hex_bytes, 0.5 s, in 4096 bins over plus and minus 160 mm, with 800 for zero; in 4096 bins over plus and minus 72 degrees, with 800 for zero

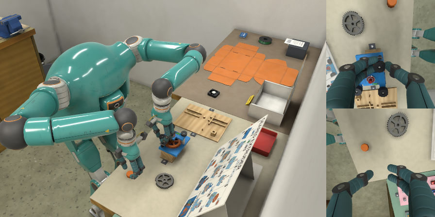R -112 804 639, -1 100 1, 75 1 -66, 29, tips 0 -24 145, 12 22 146, -12 23 146. L -2 817 816, -1 100 0, -75 -1 66, 15, tips 0 16 145, 12 -14 146, -12 -18 146. Base. Camera 1783, 0 64 77, 100 -1 0

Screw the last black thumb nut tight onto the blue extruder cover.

800800800800800800C3D8008008008008008008008008007FA8017F6800800800CC78008B383080076782180075C820800800800
